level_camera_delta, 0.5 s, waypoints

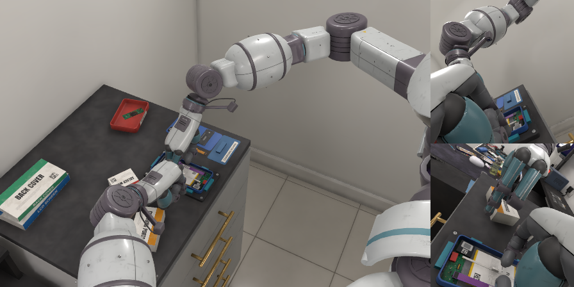R -88 977 821, -5 100 -6, -59 -8 -80, 5, tips 24 39 134, 27 76 136, 9 54 92. L -88 946 710, 28 89 35, -39 44 -81, 0, tips 30 -55 100, 26 -60 154, 8 -54 93. Base. Camera 1911, 0 73 68, 100 0 0

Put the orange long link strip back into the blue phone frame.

R528503588501499499499t500501500m500500500 L500500500t500500500i500500500m501500500 B500500500
